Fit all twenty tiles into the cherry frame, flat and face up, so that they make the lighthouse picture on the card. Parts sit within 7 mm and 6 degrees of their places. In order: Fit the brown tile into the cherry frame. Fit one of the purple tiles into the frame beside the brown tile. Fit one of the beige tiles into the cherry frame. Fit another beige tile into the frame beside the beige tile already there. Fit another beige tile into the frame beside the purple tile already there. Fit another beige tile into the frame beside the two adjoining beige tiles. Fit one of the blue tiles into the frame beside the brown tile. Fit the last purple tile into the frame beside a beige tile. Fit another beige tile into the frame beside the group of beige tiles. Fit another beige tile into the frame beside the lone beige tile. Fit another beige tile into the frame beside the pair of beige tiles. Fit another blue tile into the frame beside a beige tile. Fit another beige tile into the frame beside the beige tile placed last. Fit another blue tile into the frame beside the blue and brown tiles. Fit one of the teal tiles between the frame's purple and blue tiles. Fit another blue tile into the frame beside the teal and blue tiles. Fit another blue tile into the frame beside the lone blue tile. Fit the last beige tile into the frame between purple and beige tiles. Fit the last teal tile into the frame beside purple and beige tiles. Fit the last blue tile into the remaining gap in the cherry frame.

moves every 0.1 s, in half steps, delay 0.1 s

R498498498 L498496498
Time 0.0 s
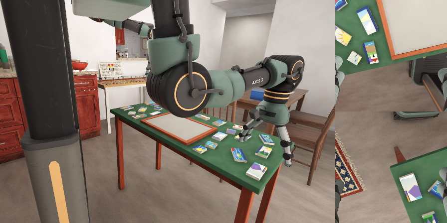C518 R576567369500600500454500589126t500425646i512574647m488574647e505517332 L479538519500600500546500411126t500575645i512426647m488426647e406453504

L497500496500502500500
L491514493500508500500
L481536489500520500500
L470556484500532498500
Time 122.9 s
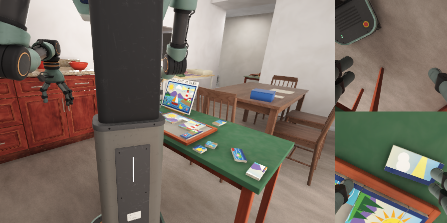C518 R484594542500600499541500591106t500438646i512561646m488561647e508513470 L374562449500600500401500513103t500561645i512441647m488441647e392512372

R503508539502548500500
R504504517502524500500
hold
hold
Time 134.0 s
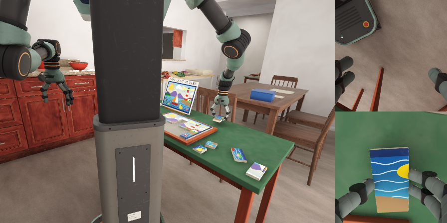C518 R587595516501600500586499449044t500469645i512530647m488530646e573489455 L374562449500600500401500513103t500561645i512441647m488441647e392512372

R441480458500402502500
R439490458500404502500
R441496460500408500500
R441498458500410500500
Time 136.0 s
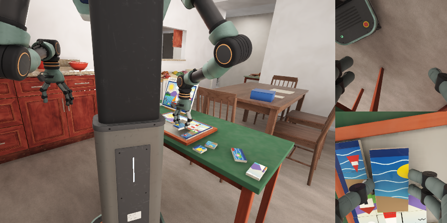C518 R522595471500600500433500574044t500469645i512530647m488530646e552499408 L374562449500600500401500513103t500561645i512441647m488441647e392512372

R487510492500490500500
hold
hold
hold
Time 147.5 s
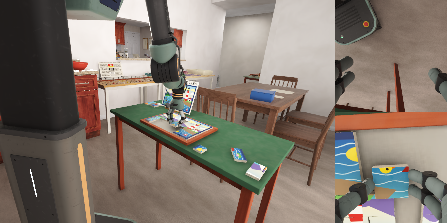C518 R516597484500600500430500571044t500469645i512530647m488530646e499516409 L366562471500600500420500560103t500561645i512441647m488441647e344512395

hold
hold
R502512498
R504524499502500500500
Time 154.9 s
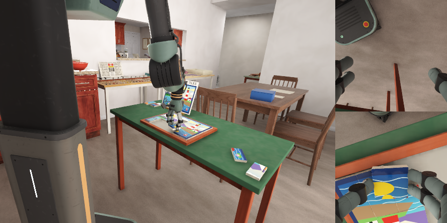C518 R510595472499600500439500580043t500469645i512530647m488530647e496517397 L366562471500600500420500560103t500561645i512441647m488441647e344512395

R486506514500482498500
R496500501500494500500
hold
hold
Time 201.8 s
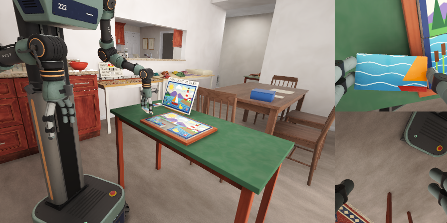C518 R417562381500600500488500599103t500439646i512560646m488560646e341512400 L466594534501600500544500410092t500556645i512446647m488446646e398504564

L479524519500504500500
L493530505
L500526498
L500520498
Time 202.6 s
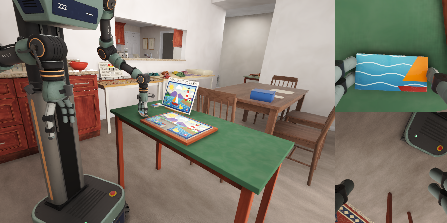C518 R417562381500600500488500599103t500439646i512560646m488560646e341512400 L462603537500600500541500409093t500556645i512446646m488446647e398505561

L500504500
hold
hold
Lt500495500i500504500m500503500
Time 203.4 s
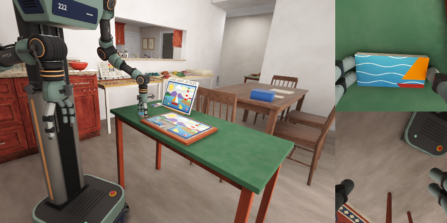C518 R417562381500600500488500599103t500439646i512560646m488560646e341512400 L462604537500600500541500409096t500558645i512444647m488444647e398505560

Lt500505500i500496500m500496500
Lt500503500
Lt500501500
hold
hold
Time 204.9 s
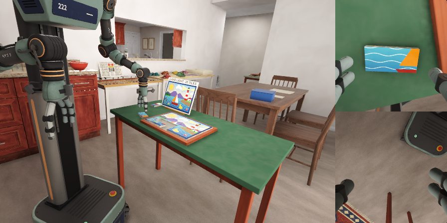C518 R417562381500600500488500599103t500439646i512560646m488560646e341512400 L462593537500600500541500409104t500561645i512440647m488440647e397500568

hold
L505496491500508500500t500490500i500508500m500508500
L516490474500524500500t500486500i500512500m500512500
L533488446500544500500i500512500m500512500
L553494414500564500500i500512500m500512500
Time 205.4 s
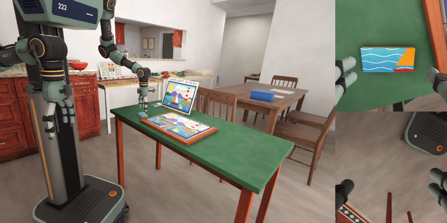C518 R417562381500600500488500599103t500439646i512560646m488560646e341512400 L464592534500600500530500405085t500551645i512449647m488449647e399504562

L566498396502578500500t500497500i500511500m500511500
L569498390502584500500t500497500i500505500m500505500
L567500390500586500500t500494500i500505500m500505500
L564502393500588500500t500503500i500501500m500501500
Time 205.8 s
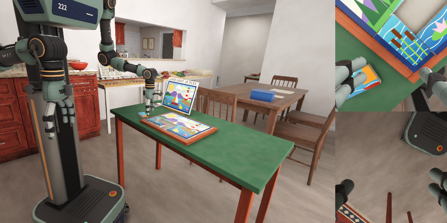C518 R417562381500600500488500599103t500439646i512560646m488560646e341512400 L479592511500600500473500404070t500546645i512459647m488459647e408516536

L556504408500578500500t500499501i500505500m500505500
L536504440500552500500t500497500i500501500m500501500
L518502468498530498500i500501500m500501500
L506500489t500496500
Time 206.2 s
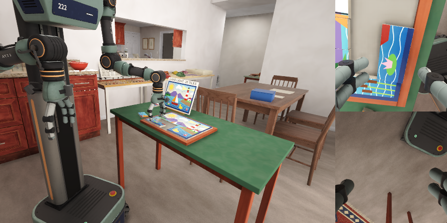C518 R418562381500600500488500599103t500439646i512560646m488560646e341512400 L489593494500600501430500428065t500544646i512462647m488462647e417518521

Li500501500m500501500
L500498502500500500500t500495500i500504500m500504500
Lt500498500i500499500m500499500
Li500499500m500499500
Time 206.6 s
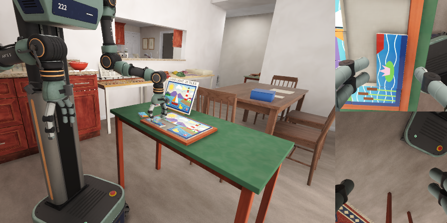C518 R417562381500600500488500599103t500439646i512560646m488560646e341512400 L490593493500600500428500430059t500540646i512463647m488463647e417518520

L498504502502500496500
L498512502509500489500
L496522499512500487500
L496528499
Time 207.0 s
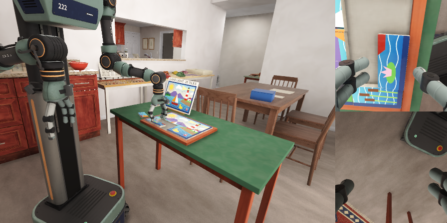C518 R418562381500600500488500599103t500439646i512560646m488560646e341512400 L490595493505600505428506430060t500539646i512462647m488462647e415518518

L501522504
L509510511
L510502513
L509500511
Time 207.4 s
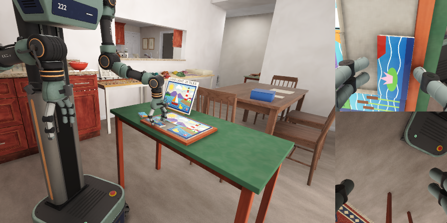C518 R417562381500600500488500599103t500439646i512560646m488560646e341512400 L491599494506600506428509431062t500541646i512462647m488462647e416518518

L505500507
Lt500497500
L500494502
L500484502
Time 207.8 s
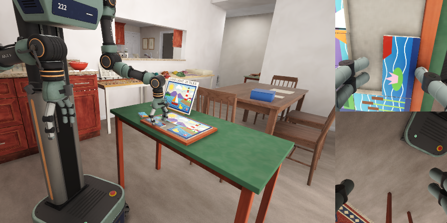C518 R417562381500600500488500599103t500439646i512560646m488560646e341512400 L492599495506600506428508431062t500541646i512462647m488462647e417518519

L500476502496500503500t500497500
L500470502491500509500t500499500
L500474502491500511500t500501500
L500484500493500507500
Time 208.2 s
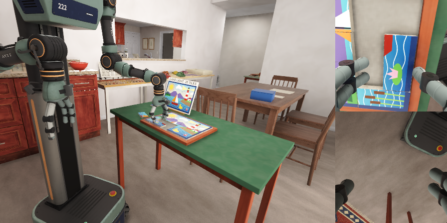C518 R417562381500600500488500599103t500439646i512560646m488560646e341512400 L492594496502600502428503430059t500538646i512462647m488462647e419518522

hold
hold
hold
hold
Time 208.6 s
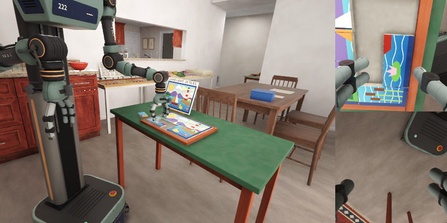C518 R417562381500600500488500599103t500439646i512560646m488560646e341512400 L492593495500600500428500430060t500540646i512462647m488462647e419518522

L498500502
hold
L496500501
hold
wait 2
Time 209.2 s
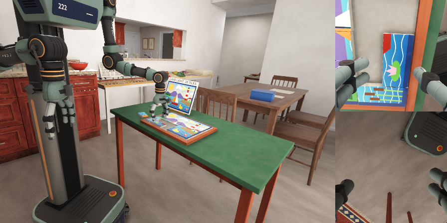C518 R417562381500600500488500599103t500439646i512560646m488560646e341512400 L492593496500600500428500430060t500540646i512462647m488462647e419518522

L490494515500518500500t500508500i500491500m500491500
L478488531500538500500t500517500i500483500m500483500
L461490555500568500500t500521500i500478500m500478500
L446496574500592500500
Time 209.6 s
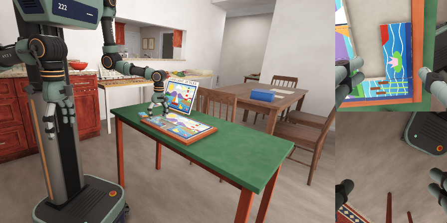C518 R418562381500600500488500599103t500439646i512560646m488560646e341512400 L487592502500600500411500454089t500554646i512447647m488447647e414517529

L441498579500604500500
L439500581500608500500
L441500581500610500500
L443500579500610500500
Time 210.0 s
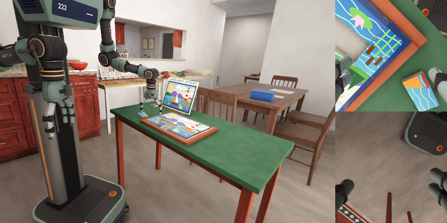C518 R417562381500600500488500599103t500439646i512560646m488560646e341512400 L474592519500600500405500531105t500562646i512439647m488439647e403512548

L441506581500612500500
L444514575500604502500
L456516559500578502500
L473512537500548500500
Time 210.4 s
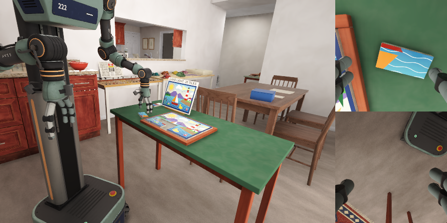C518 R417562381500600500488500599103t500439646i512560646m488560646e341512400 L463594535500600500450500587106t500562646i512439647m488439647e397503564

L488506515500520500500
L496502503500506500500
hold
hold
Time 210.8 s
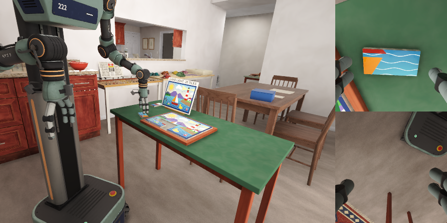C518 R417562381500600500488500599103t500439646i512560646m488560646e341512400 L462595537500600500459500591106t500562646i512439647m488439647e397501566

L500498500
hold
hold
L502498498
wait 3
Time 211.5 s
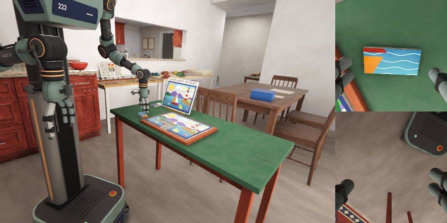C518 R417562381500600500488500599103t500439646i512560646m488560646e341512400 L462595537500600500459500591106t500562646i512439647m488439647e397502566

L498524502t500493500i500504500m500504500
L498546502
L498544500t500495500i500504500m500504500
L500528500i500505500m500504500
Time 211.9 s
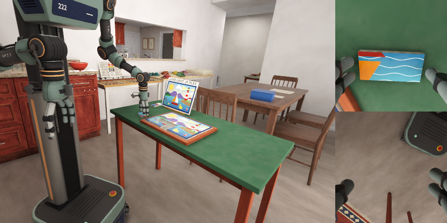C518 R417562381500600500488500599103t500439646i512560646m488560646e341512400 L462603537500600500459500591096t500556646i512442647m488442647e397505561

L500512500m500504500
Lt500504500i500505500m500504500
Li500499500m500504500
Lt500498500i500502500m500501500
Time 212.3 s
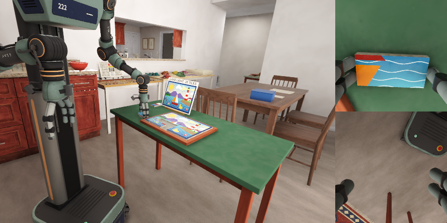C518 R417562381500600500488500599103t500439646i512560646m488560646e341512400 L462604537500600500459500591096t500559646i512445647m488446647e398505560

Lt500492501i500504501m500503501
Lt500489501i500507501m500506501
hold
L498496500t500491500i500508500m500508500
L498484500
L502470498m500508500
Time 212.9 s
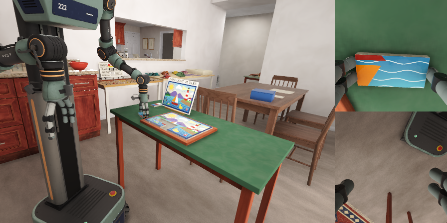C518 R417562381500600500488500599103t500439646i512560646m488560646e341512400 L462604537500600500459500591092t500556646i512447647m488447647e397505561

L514460488
L528454473
L551456450502494500500
L569466432502484500500
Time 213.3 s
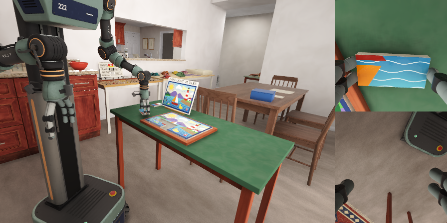C518 R417562381500600500488500599103t500439646i512560646m488560646e341512400 L466595533500600500458500591092t500557646i512447647m488447647e400506560

L579480423500478500500
L579494423500476500500
L576498425500476500500
L576498425500478500500
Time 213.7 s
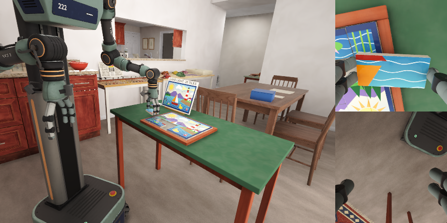C518 R417562381500600500488500599103t500439646i512560646m488560646e341512400 L481592519500600500446500584092t500557646i512447647m488447647e409513546

L576506427502480496500
L572512429505480493500
L554514444507486491500
L531512466507492491500
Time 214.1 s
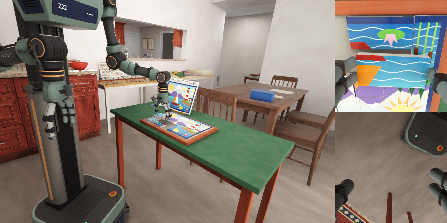C518 R418562381500600500488500599103t500439646i512560646m488560646e341512400 L499594501502600503432500573092t500557646i512447647m488447647e426517523

L512508485505496493500
L502500498
hold
hold
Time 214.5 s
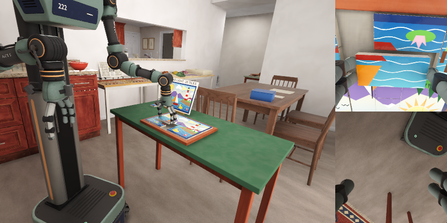C518 R417562381500600500488500599103t500439646i512560646m488560646e341512400 L502596498506600506430500571092t500557646i512447647m488447647e426517520

hold
hold
hold
L496498501
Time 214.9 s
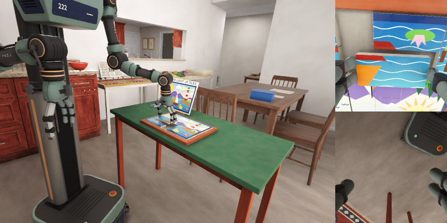C518 R418562381500600500488500599103t500439646i512560646m488560646e341512400 L502596498506600506430500572092t500557646i512447647m488447647e426517520

hold
L498498502
hold
hold
L500504500
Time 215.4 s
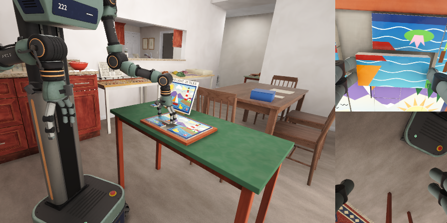C518 R417562381500600500488500599103t500439646i512560646m488560646e341512400 L502596499506600506430500572092t500557646i512447647m488447647e426517521

L500508500498500500500
L500508500
L500508500
L496504498
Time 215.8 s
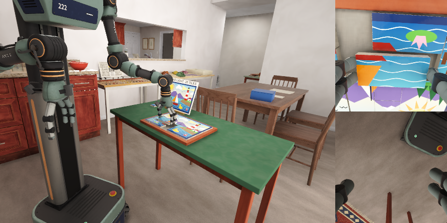C518 R417562381500600500488500599103t500439646i512560646m488560646e341512400 L502598499506600505430501572092t500557646i512447647m488447647e427517520

L495500495
hold
L496500499
L498502502498500502500
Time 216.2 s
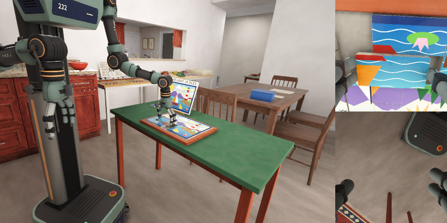C518 R417562381500600500488500599103t500439646i512560646m488560646e341512400 L502599498506600505430501572092t500557646i512447647m488447647e427517520

L500504502493500505500
L502504502491500507500
L502506502493500507500
L500504502495500505500
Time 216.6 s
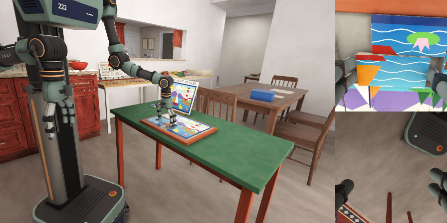C518 R417562381500600500488500599103t500439646i512560646m488560646e341512400 L502600498503600501430501572092t500557646i512447647m488447647e429516521

L500502502
hold
hold
hold
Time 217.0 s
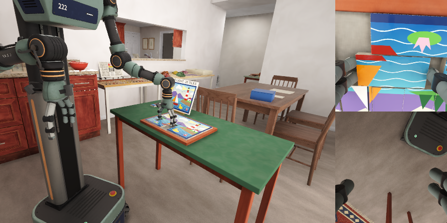C518 R417562381500600500488500599103t500439646i512560646m488560646e341512400 L502601498500600499430501572092t500557646i512447647m488447647e431516522

hold
L498500500t500492500i500505500m500505500
Lt500497500i500502500m500502500
Lt500501500i500499500m500499500
L498498500502500500500t500502500i500498500m500498500
L500490500507500507500t500503500i500497500m500497500
L498484500513500512500t500504500i500496500m500496500
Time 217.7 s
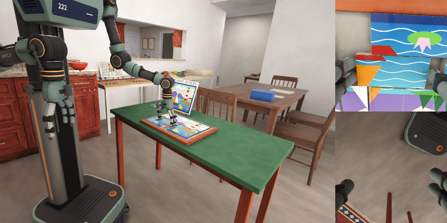C518 R417562381500600500488500599103t500439646i512560646m488560646e341512400 L502601498500600501430499572096t500559645i512445647m488445647e432516521

L491488507511500509500t500503500i500496500m500496500
L484494514t500501500
L479498521
L479498521
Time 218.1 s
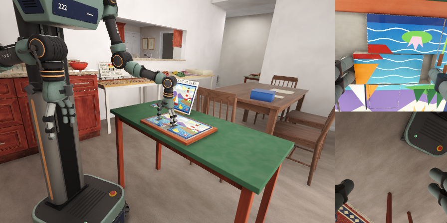C518 R418562381500600500488500599103t500439646i512560646m488560646e341512400 L500599500494600507430491571104t500561645i512441647m488441647e431516521

L484500514
L491498509
L496490503
L498480502
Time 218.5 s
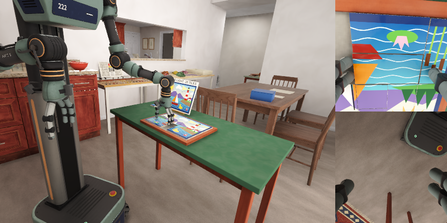C518 R417562381500600500488500599103t500439646i512560646m488560646e341512400 L498599503495600506430492571104t500561645i512440646m488440647e429516523

L500472500493500493500
L500470500487500488500
L498480502489500491500
hold
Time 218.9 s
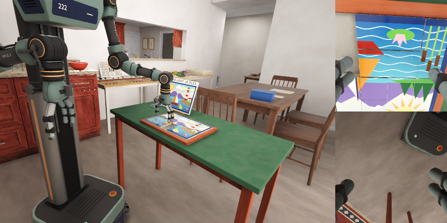C518 R417562381500600500488500599103t500439646i512560646m488560646e341512400 L498594503500600501430499572103t500561645i512440647m488441647e424517527

L500498500500500500500
hold
L498498504t500501500i500498500m500498500
L493492521500504500500
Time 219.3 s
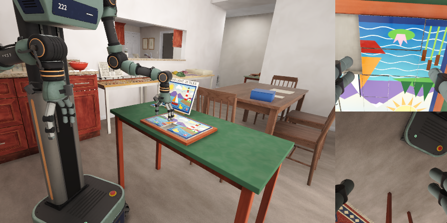C518 R418562381500600500488500599103t500439646i512560646m488560646e341512400 L498593502500600500430500572104t500561645i512440647m488441647e424517528

L490488545500508500500
L480492578500520500500
L472496605500532500500
L465498614498544500500
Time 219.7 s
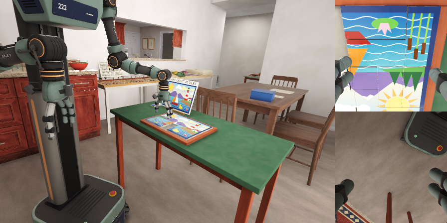C518 R417562381500600500488500599103t500439646i512560646m488560646e341512400 L495592515500600501438500579106t500562645i512439647m488439647e421514542

L460498620500554500500
L457498617500560500500
L457498613500564500500
L455498615500570500500
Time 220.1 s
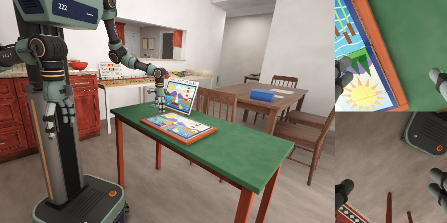C518 R417562381500600500488500599103t500439646i512560646m488560646e341512400 L487592541500600500475500597106t500562645i512439647m488439647e415503566

L457498617500574500500
L460498618500574500500
L469500617500570500500
L479500618500566500500
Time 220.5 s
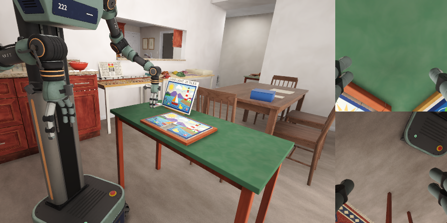C518 R417562381500600500488500599103t500439646i512560646m488560646e341512400 L478592566500600500529500596106t500562645i512439647m488439647e415487583

L490498622500560500500
L508504622502548500500
L523512618502534500500
L525514590500520500500
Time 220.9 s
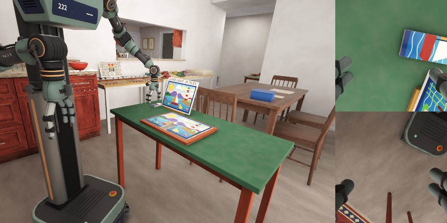C518 R417562381500600500488500599103t500439646i512560646m488560646e341512400 L478593593500600500564500577106t500562645i512439647m488439647e420482586

L519512555
L509506523
L501500504502502498500
hold
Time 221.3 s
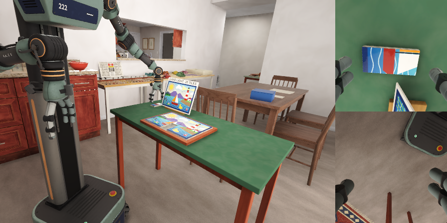C518 R418562381500600500488500599103t500439646i512560646m488560646e341512400 L482595604500600499569501573106t500562645i512439647m488439647e425486583

hold
hold
hold
hold
L499496496
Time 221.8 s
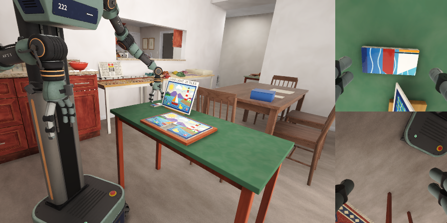C518 R417562381500600500488500599103t500439646i512560646m488560646e341512400 L482595604501600500569500572106t500562645i512439647m488439647e424486583

hold
hold
L500498500
hold
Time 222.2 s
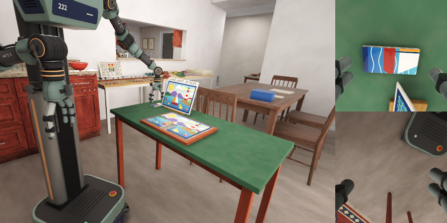C518 R417562381500600500488500599103t500439646i512560646m488560646e341512400 L482595604501600500569500572106t500562645i512439647m488439647e424485583

L498512500t500494500i500505500m500505500
L498536500500502502500
L496546499i500505500m500505500
L498536498i500505500m500505500
